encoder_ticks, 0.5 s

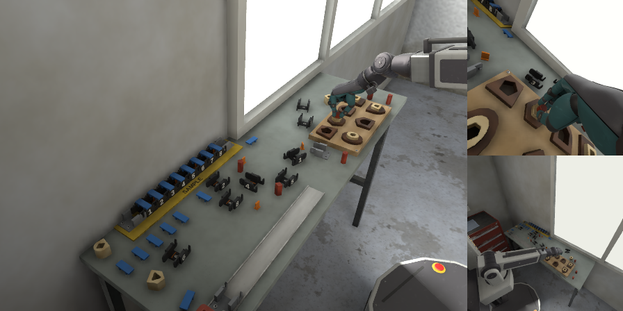R joints 2 70 43 27 -38 -42, 637 46 54, 1 2 -100, 92 40 2, 8, tips 15 36 121, 24 59 122, 6 59 123, -8 29 64, -17 31 56. Torso joints 689. Base. Camera -68 1010 761, 63 -46 -62, -59 -81 0
2072,2840,43,2357,1616,1568,8,15,36,121,24,59,122,6,59,123,-8,29,64,-17,31,56,689,0,0,2048

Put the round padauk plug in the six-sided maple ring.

2072,2842,43,2356,1615,1569,11,15,34,122,24,60,122,6,60,123,-8,30,64,-16,31,57,689,0,0,2048
